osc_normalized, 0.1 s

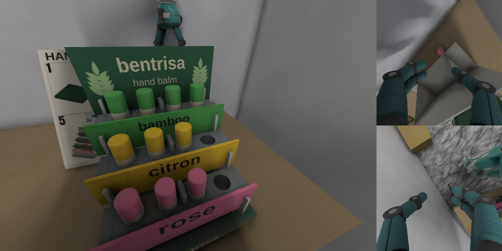R 271 -399 341, 0 0 -100, -58 82 0, 48, tips 0 -33 145, 12 32 146, -12 32 147. L 523 495 247, -1 0 -100, 21 -98 0, 48, tips 0 33 145, 12 -32 146, -12 -32 147. Base. Head 44 33. Camera 173 62 290, 60 58 -55, 69 -72 0

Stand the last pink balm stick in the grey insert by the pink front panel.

[0.000, 0.000, 0.000, 0.000, 0.000, 0.000, 0.24, 0.000, 0.000, 0.000, 0.000, 0.000, 0.000, 0.000, 0.000, 0.000, -0.003, -0.012, -0.165, -0.008, 0.000, 0.017, 0.25, 0.000, 0.000, 0.000, 0.000, 0.000, 0.000, 0.000, 0.000, 0.000, 0.000, 0.000, 0.000, 0.000, 0.000]
